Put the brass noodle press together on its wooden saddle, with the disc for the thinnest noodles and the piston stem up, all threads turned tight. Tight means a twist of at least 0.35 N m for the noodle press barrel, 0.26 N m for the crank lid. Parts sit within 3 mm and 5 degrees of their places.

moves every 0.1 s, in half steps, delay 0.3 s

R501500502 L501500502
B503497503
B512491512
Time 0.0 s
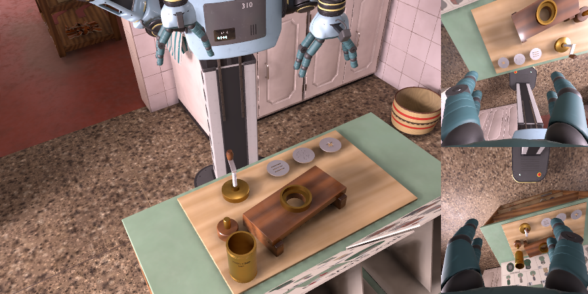C541 R464625488500600500598500521112t519434631i519566631m481566631r481434631e398586524 L552630472500600500402500479112t519566631i519434631m481434631r481566631e588590539

R498500501 L498500501 B524482524
B534475535
B542469543
B547466547
B548465548
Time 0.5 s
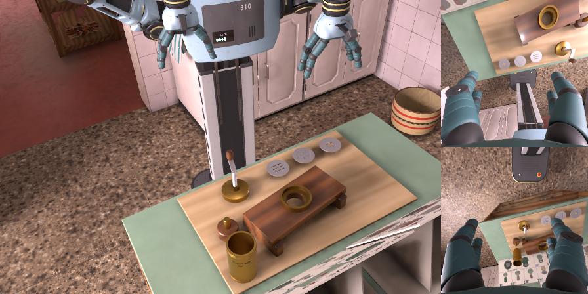C541 R467624477500600500596500527112t519434631i519566631m481566631r481434631e398586507 L555630467499600500404499473112t519566631i519434631m481434631r481566631e586590534

B545467546
B540471540
R502496510 L502496510 B531477532
B520485521
B509494509
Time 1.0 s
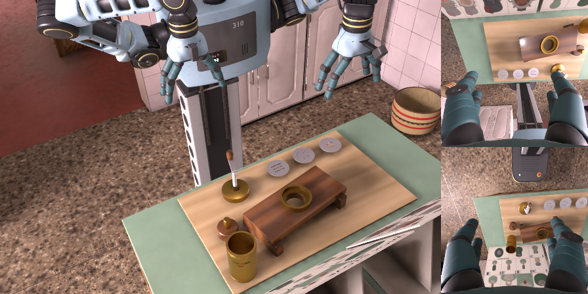C541 R474625444500600501590499543112t519434631i519566631m481566631r481434631e402586464 L563630450500600500410500457112t519566631i519434631m481434631r481566631e583590523

hold
hold
hold
hold
hold
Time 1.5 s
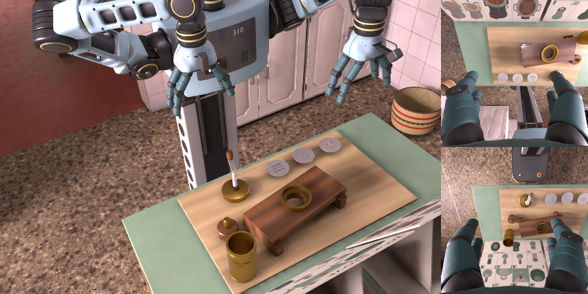C541 R477624439500600500588500547112t519434631i519566631m481566631r481434631e404585455 L566630448500600500412500453112t519566631i519434631m481434631r481566631e582590521

hold
hold
hold
R499498503
R494500496500502500500
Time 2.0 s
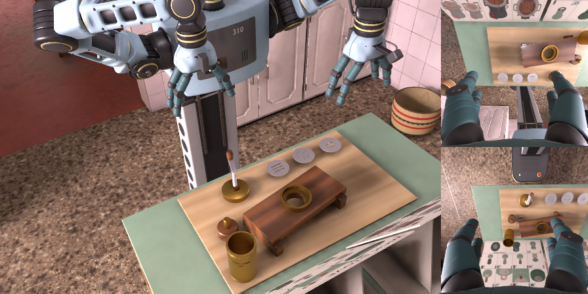C541 R477625438500600500588500547112t519434631i519566631m481566631r481434631e404586455 L566630447500600500412500453112t519566631i519434631m481434631r481566631e582590521

R484500485499504498500
R469498477496508497500e477504513
R453496467494510496500e465506521
R438496458493514494500e454510528
R423498450494514492500e444518531
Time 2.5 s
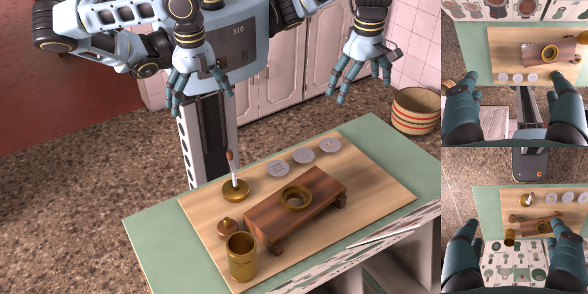C541 R475625436501600500589499545112t519434631i519566631m481566631r481434631e402586455 L566630447500600500412500453112t519566631i519434631m481434631r481566631e582590521

R409504443495516489500e435528535
R398512442496516486500e428540536
R390524445497516484500e427552537
R391538452500512482500e428566534
R401556458504506480500e431580528
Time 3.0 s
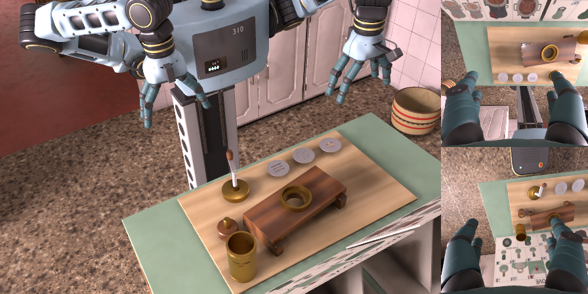C541 R460625425508600496593494536112t519434631i519566631m481566631r481434631e390591462 L566630447500600500412500453112t519566631i519434631m481434631r481566631e582590521

R417574464505498478500e440594517
R441590472507488477500e452602505 L501500502
R471602480509478476500
R508608489510468478500e485608476
R543610498506456480500e505604458
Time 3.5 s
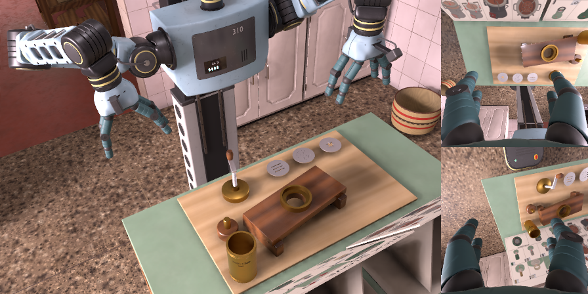C541 R440637416523597499592478532112t519434631i519566631m481566631r481434631e376609467 L565630447500600500412500453112t519566631i519434631m481434631r481566631e582590520

R576604506502446481500e523600445 Le498504496
R601588512499436483500e541594428
R621566514492426484500e562572416
R628546513488420488500e578544411
R627526511481418493500e584516415
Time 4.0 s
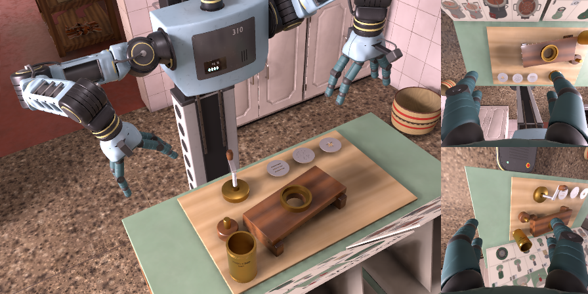C541 R449658415537592513574463557112t519434631i519566631m481566631r481434631e376630459 L565630447500600500412500453112t519566631i519434631m481434631r481566631e582590520

R618512511477418498500e588488419
R605500508474420501500e588468428
R588494505472426506500e585452440 Le500502496
R572490499470432512500e582440453
R557488495468440517500e574430465
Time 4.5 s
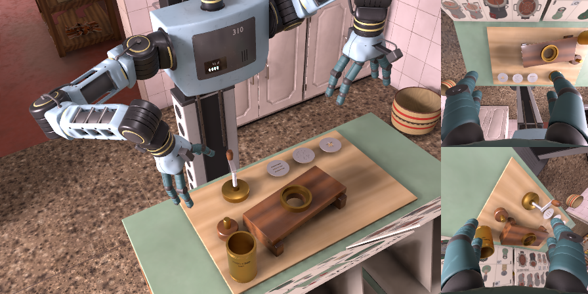C541 R474665417531593522528469591112t519434631i519566631m481566631r481434631e393634442 L566630447500600500412500453112t519566631i519434631m481434631r481566631e582591520

R543484489469448519500e568428475
R528482485470456521500e559434484
R518480483474464521500e551436492
R510482484477472517500e540446497
R507484486483478515500e531454501
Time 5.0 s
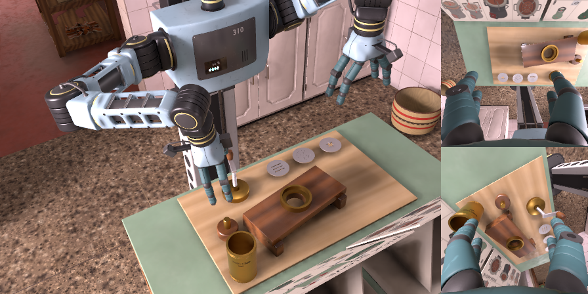C541 R485663415512599512488489599112t519434631i519566631m481566631r481434631e408621435 L566630447500600500412500453112t519566631i519434631m481434631r481566631e582591520

R501488488485484511500e522470501
R501492493e516478501
R499494498e509490500
hold
R499498503
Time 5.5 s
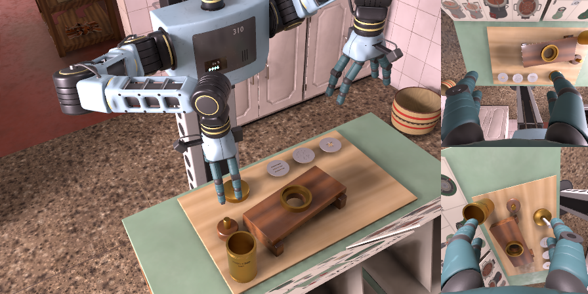C541 R486660411501600501473499596112t519434631i519566631m481566631r481434631e414612435 L566630447500600500412500453112t519566631i519434631m481434631r481566631e582590520

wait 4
R500498504
hold
R498498505
hold
hold
hold
R501516502t500502500i500498500m500498500r500502500 L494514511t500498500i500502500m500502500r500497500
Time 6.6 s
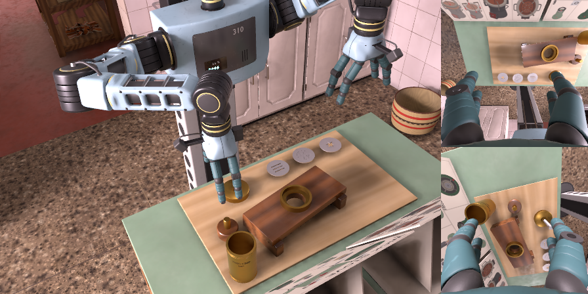C541 R486660411500600500473500596112t519434631i519566631m481566631r481434631e413611435 L566630447500600500412500453112t519566631i519434631m481434631r481566631e582591520

R501540502t500512500i500488500m500488500r500512500 L486534522t500488500i500512500m500512500r500488500
R501576502 L475564536t500488500r500488500
R501604502t500511500i500489500m500489500r500511500 L466592549t500489500i500511500m500511500r500489500e532514531
R499624503t500511499i500490499m500490499r500510499 L454616563t500489500i500511500m500511500r500489500e536520534
R499628503t500511500i500489500m500489500r500511500 L449634575t500489500i500511500m500511500r500489500e535524532
R499610503t500511500i500489500m500489500r500511500 L444642579t500490500i500511500m500511500r500489500
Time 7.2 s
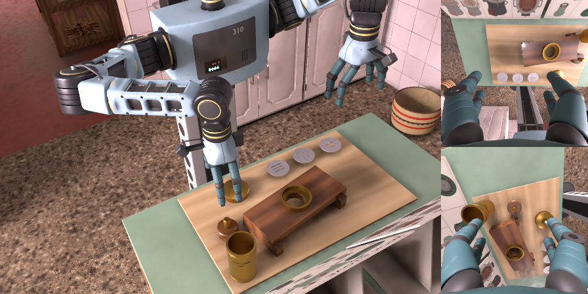C541 R487668411500600500473500596095t519445631i519556632m481556632r481444632e413615434 L563637450500600500412500453095t519555631i519444631m481444631r481556631e586592524

R500582504498498501500t500505500i500490500m500490500r500510500 L443646582t500498500i500505500m500505500r500495500
R500548504t500505500i500496500m500496500r500504500 L443648582t500488499i500519499m500519499r500481499
R499524503t500501500i500501500m500501500r500499500 L442646580t500497500i500504500m500504500r500496500e514530491
R499508503t500506500i500493500m500493500r500507500 L448638573t500486499i500519498m500519498r500481498
Rt500501500i500499500m500499500r500501500 L457626560t500504500i500494500m500494500r500506500
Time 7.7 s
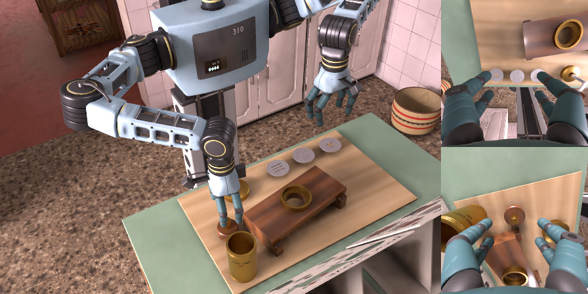C541 R487690411500600500472500596068t519458631i519542631m481542631r481458631e414622432 L553665465501600500412500453071t519543631i519456631m481456631r481543631e593598529

Rt500506499i500491499m500491499r500509499 L471604542i500494500m500494500
Rt500499500i500501500m500501500r500499500 L484578523
Ri500501500r500499500 L493546510
Rm500503500 L498522505
hold
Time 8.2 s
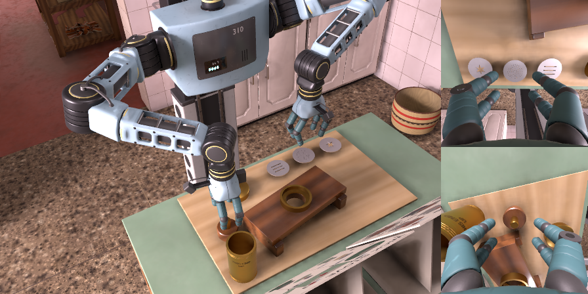C541 R486692411500600500472500596058t519463631i519537631m481537631r481463631e414623432 L544692477500600500412500453061t519539631i519462631m481462631r481538631e593604524

Rt500499500
hold
hold
hold
hold
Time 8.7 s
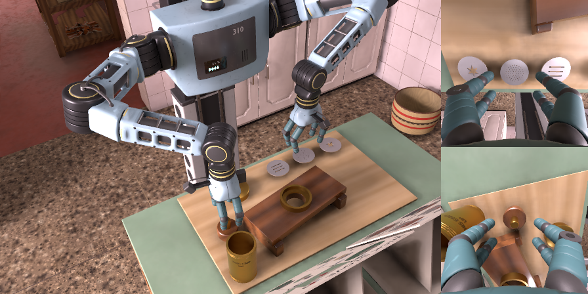C541 R487692411500600500472500596062t519461631i519539631m481539631r481461631e414623432 L543696477500600500412500453065t519541631i519459631m481459631r481541631e593605523

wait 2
L501510502
L501526502499502498500
L501544502
L501554502e507542481
L500550500
L501542502498500501500
L499526503
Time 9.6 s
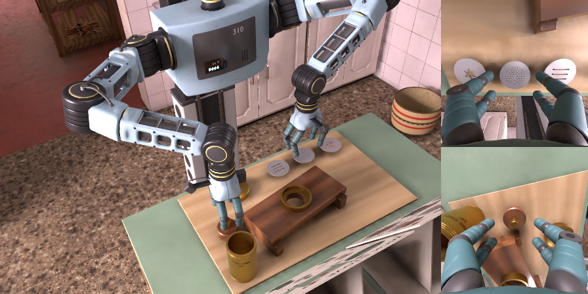C541 R486692411500600500472500596062t519461631i519539631m481539631r481461631e414623432 L544702477500600500411501454065t519541631i519459631m481459631r481541631e593608520

hold
hold
hold
hold
Lt500495500i500505500m500505500r500495500
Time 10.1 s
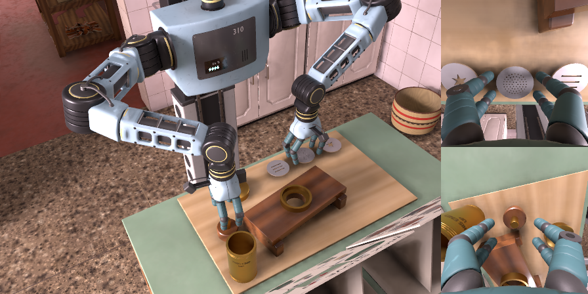C541 R486692411500600500472500596062t519461631i519539631m481539631r481461631e414623432 L544708477500600500411500454065t519541631i519459631m481459631r481541631e594613519

hold
Lt500495500
Lt500495500i500505500m500505500r500495500
Lt500495500i500505500m500505500r500495500
Lt500495500i500505500m500505500r500495500
Lt500495500i500505500m500505500r500495500
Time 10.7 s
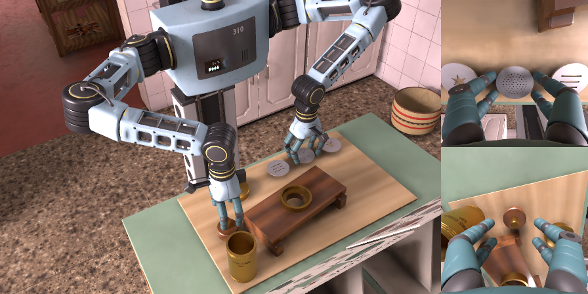C541 R487692411500600500472500596062t519461631i519539631m481539631r481461631e414623432 L544708477500600500411500454055t519536631i519464631m481464631r481536631e594613519

Lt500495500i500505500m500505500r500495500
Lt500499500i500502500m500502500r500498500
Lt500496499i500507498m500507498r500493498
Lt500493498i500512497m500512497r500488497
Lt500492498i500513497m500513497r500487497
Lt500492499i500512498m500512498r500488498
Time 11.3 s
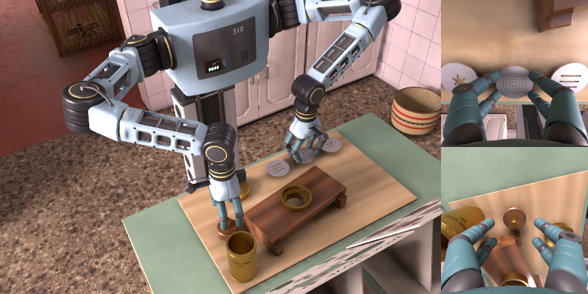C541 R486692411500600500472500596062t519461631i519539631m481539631r481461631e414623432 L544707477500600499411500454044t519530631i519469632m481469632r481531632e594613519

Li500513497m500513497r500487497
Lt500491498i500515497m500514497r500486497
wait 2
L501482502
L501460502
L500422500
L498394492500496500500
L489384463500484500500
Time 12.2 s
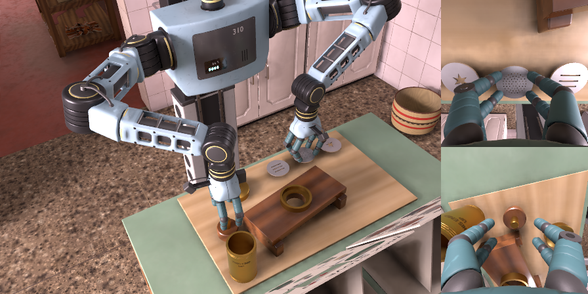C541 R487692411500600500472500596062t519461631i519539631m481539631r481461631e414623432 L544705477500600499411500454038t519527631i519473631m481472631r481528631e594612520

L481392427500468500500
L469424382500452500500e441472430
L461458350500438500500e419488399
L455484333500430500500
L452494331498426501500
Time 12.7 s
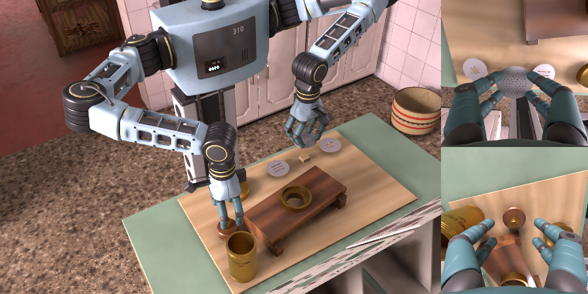C541 R487692412499600500472500596062t519461631i519539631m481539631r481461631e414623432 L542685467500600499419500441038t519527631i519473631m481472631r481528631e591604519

L454498340498430501500
L459500356496436500500
L469508391496452500500
L480514428496468500500
L491514462496482500500
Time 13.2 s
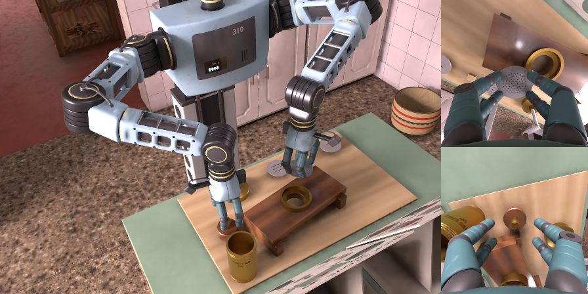C541 R486692411500600500472500596062t519461631i519539631m481539631r481461631e414623432 L533683433500600501456501410038t519527631i519473631m481472631r481528631e570608497

hold
L501502497
hold
hold
R499514503500502500500 L501516502
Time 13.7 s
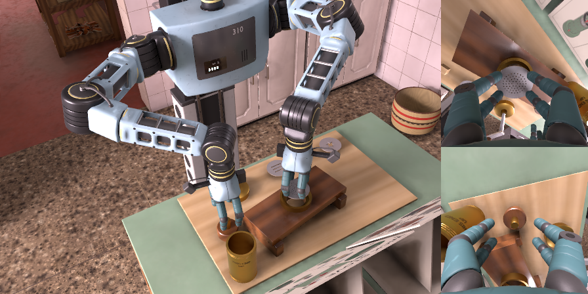C541 R486692411500600500472500596062t519461631i519539631m481539631r481461631e414623432 L530685423500600500470500405038t519527631i519473631m481472631r481528631e562613492

R499534503 L501530502
R499558503502502499500 L502538504
R499572503 L502534504
R499568503 L502524504
R499554503
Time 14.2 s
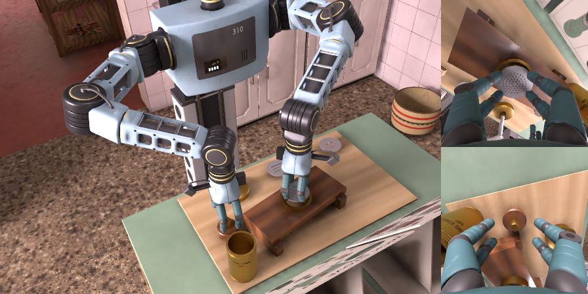C541 R486697411500600500473500596062t519461631i519539631m481539631r481461631e415624432 L530688423500600500470500405038t519527631i519473631m481472631r481528631e562615491

R500534504
hold
hold
hold
hold
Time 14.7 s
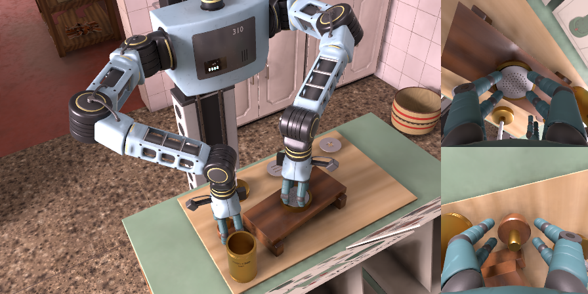C541 R486707411500600501473499596062t519461631i519539631m481539631r481461631e416629431 L530691423500600499470500405038t519527631i519473631m481473631r481528631e562616491

hold
hold
hold
R501496502
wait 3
L500500504
L501500506
hold
hold
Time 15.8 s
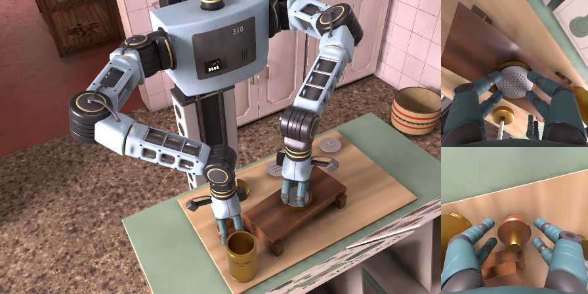C541 R486707411500600501473499596062t519461631i519539631m481539631r481461631e416629431 L530691423500600500470500405038t519527631i519473631m481473631r481528631e562616491

hold
Rt500505500i500495500m500495500r500505500 Li500514496
Lt499495499i500509498m500509498r500491498
Rt500505500m500495500 Lt499504500i500498500m500498500r500501500
Rt500505500i500495500m500495500r500505500 L500500504500500500500t499509500i500491500m500491500r500508500
Rt500505500i500495500m500495500r500505500 Lt500510500i500489500m500490500r500510500
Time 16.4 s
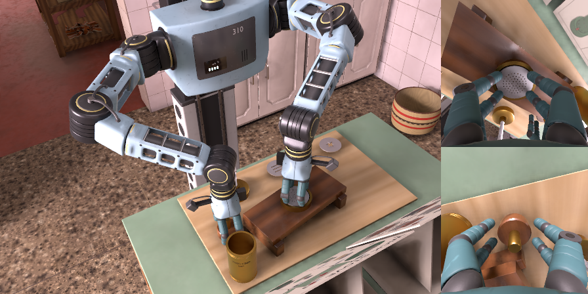C541 R486707411500600501473499596057t519464631i519536631m481537631r481464631e416629431 L530691424500600500470500405038t519527631i519473631m481473631r481528631e562616491

Rt500505500i500495500m500495500r500505500 Li500488500m500490500
Rt500505500i500495500m500495500r500505500 L501500502i500491500r500507500
Rt500505500i500495500m500495500r500505500 Li500496500m500498500r500502500
Rt500501500i500494500m500498500r500506500 Li500501500
Rt500502499i500497499m500497499r500503499
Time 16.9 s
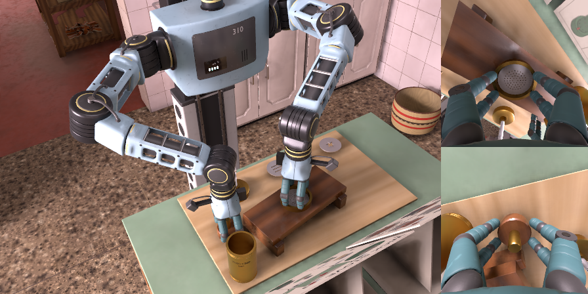C541 R486707411500600501473499596044t519471631i519530631m481531631r481470631e416629431 L530692424500600500470500405059t519537631i519462631m481463631r481537631e562616491

Rt500506499i500491498m500490498r500509498
Rt500511497i500485496m500484496r500515496
R502496504t500512497i500482495m500482495r500517495 L502496504
R502482504r500517495 L502482504
R502462504e496482502 L504466505500496504500
R501430502e491470504 L518456516496478520500
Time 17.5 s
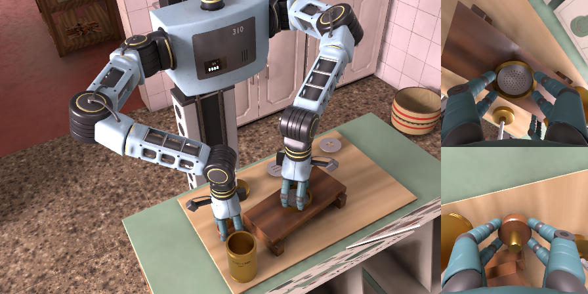C541 R486707411500600501473499596039t519473631i519528631m481528631r481473631e416629431 L530692424500600500470500405059t519537631i519462631m481463631r481538631e562616491

R504404503498496501500e494460505 L536458530494456538500
R519384509498480501500 L555470543490436558500e626494580
R540382514500458500500 L565484549488424569500
R568406523500424500500 L567494553488418574500
R592440527501398502500 L567500555489416576500
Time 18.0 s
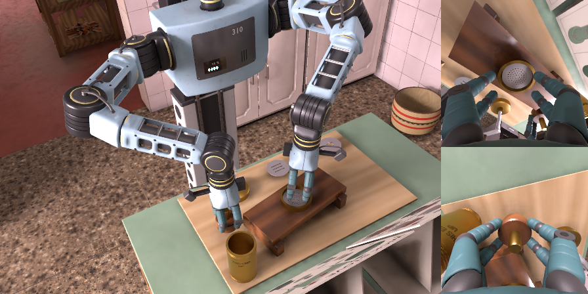C541 R487693411500600500470500595038t519474631i519528631m481528631r481473631e415623432 L534685427484599495489493401059t519537631i519462631m481463631r481538631e574613498

R608470533500378500500 L563506554488418574500
R615486534500370500500 L559516550490424569500
R616494536499366498500 L541528536492446550500
R616498536499366498500e617506505 L522538523
R611500534499372498500 L507532510499488512500
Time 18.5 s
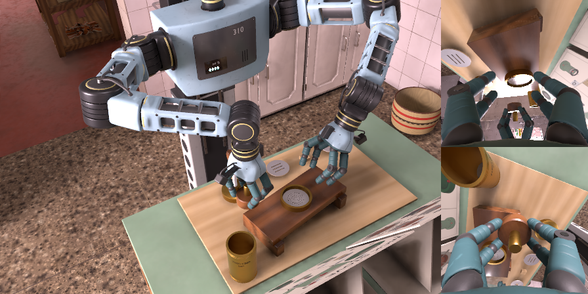C541 R505681416500600500416499554038t519474631i519528631m481528631r481473631e430619430 L547685436448578466549494413059t519537631i519462631m481463631r481538631e599621525

R602502530499382498500
R578508525499408498500
R552514517499436498500
R527512510499466498500
hold
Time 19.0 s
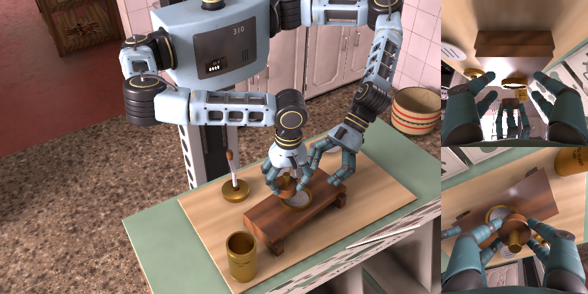C541 R527681423499600501404499471038t519474631i519528631m481528631r481473631e451621433 L550690438444571457561500421059t519537631i519462631m481463631r481538631e602626531

R501502502
R498500501499498498500
hold
hold
hold
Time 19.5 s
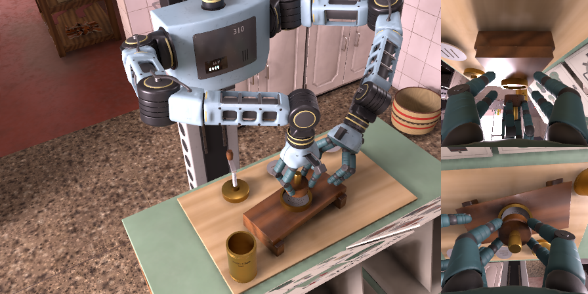C541 R531683424500600500410500457038t519474631i519528631m481528631r481473631e455622434 L550690439444571457561500421059t519537631i519462631m481463631r481538631e602626531

hold
R496498502
R494498501 L496498500
hold
hold
L496498502
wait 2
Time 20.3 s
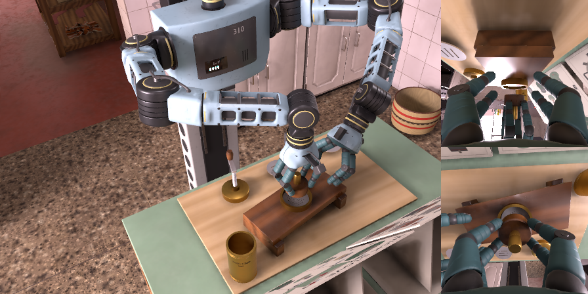C541 R530683424500600500410500457038t519474631i519528631m481528631r481473631e454622433 L550690438444571457561500421059t519537631i519462631m481463631r481538631e602626531

R496516502
R496534502
R496544502
R496540502
R498526501
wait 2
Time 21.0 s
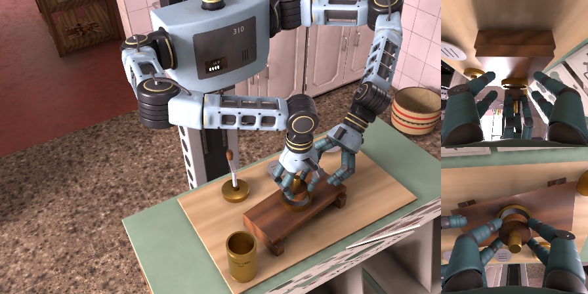C541 R530688424500600500410500457038t519474631i519528631m481528631r481473631e455625433 L550690438444571457561500421059t519537631i519462631m481463631r481538631e602626531

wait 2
Rt500505499i500491498m500492498r500508498
Rt500501500i500501500m500501500r500501500
Rt500498500i500502500m500502500r500498500
R498496501500498500500t500496500i500504500m500504500r500496500
R496480502t500489500i500510500m500510500r500489500
R496460502t500481500i500516500m500517500r500482500
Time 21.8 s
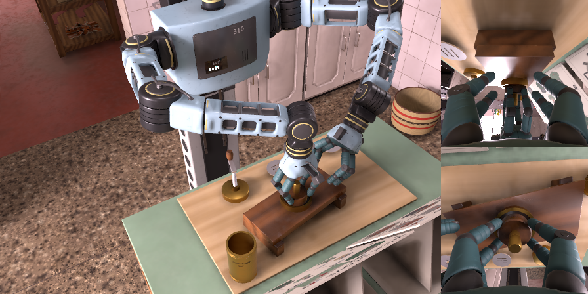C541 R530690424500600500410500457040t519473631i519529631m481529631r481472631e455626433 L550690438444571457561500421059t519537631i519462631m481463631r481538631e602626531

R495428498500496500500t499486500i500513500m500513500r500487500
R486404489500488500500t499493500i500507500m500507500
R458408458500462500500
R430428425500432500500
R403460395500408500500
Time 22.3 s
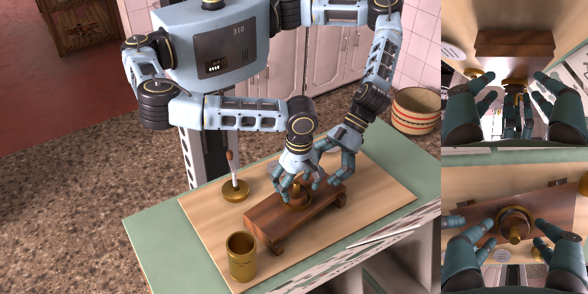C541 R530683423500600500411500455072t519456631i519543631m481544631r481457631e454621433 L550690438444571457561500421059t519537631i519462631m481463631r481538631e602626531

R389480380500394500500
R382494374500388500500
R382498376498386501500
R392504387498394501500
R405512401498408501500
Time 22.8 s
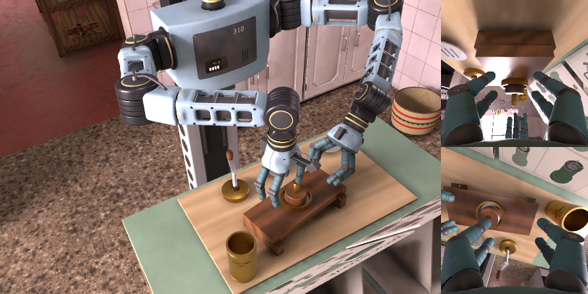C541 R515672405501600500447501415072t518456631i519544631m481544631r481456631e440620431 L549690438444571457561500421059t519537631i519462631m481463631r481538631e602626531

R436526433498436501500
R464538466498464501500
R485532487 L499500503
hold
hold
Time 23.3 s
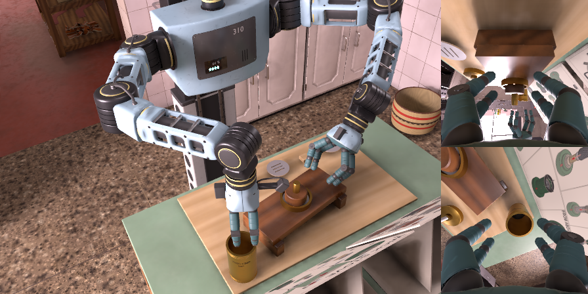C541 R496674385501600501508500400072t518456631i519544631m481544631r481456631e433623430 L549690438444571457561500421059t519537631i519462631m481463631r481538631e602626531

hold
R500498504500500500500
hold
R502506504
R501520502
R501538502501500502500
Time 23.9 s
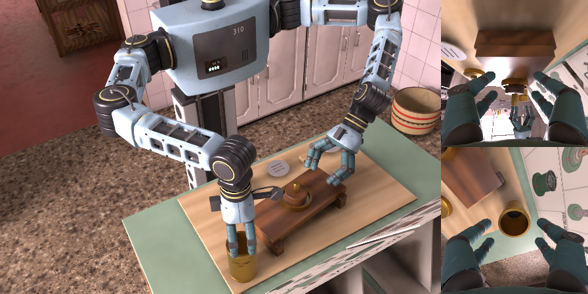C541 R495678384500600500512500401072t518456631i519544631m481544631r481456631e432624430 L549690438444571457561500421059t519537631i519462631m481463631r481538631e602626531

R500554504e509514500
R500558504e509516500
R499550503e506518499 Le499498498
R499536503
hold
